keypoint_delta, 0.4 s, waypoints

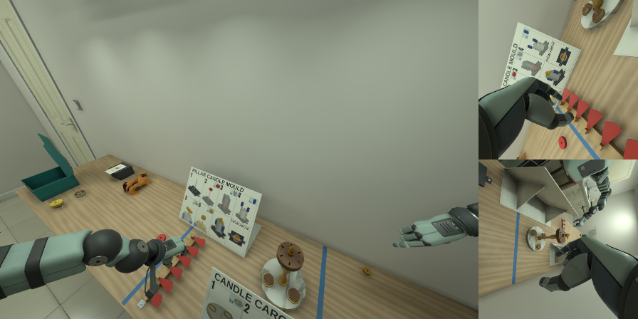R 465 425 261, -8 93 36, -98 -1 -20, 33, tips 13 7 104, 13 71 105, 5 36 62, -9 34 55. L -216 572 295, -18 98 12, -67 -3 -75, 19, tips 13 -17 104, 13 -61 105, 5 -37 62, -8 -34 56. Base. Camera 747, 0 51 86, 100 0 0

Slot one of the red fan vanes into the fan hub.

R500500500504500501495500499t500499500i500500500m500500500r501500499 L393578450473490508462486526t500501500i500500500m500500500r500500500 B500500500
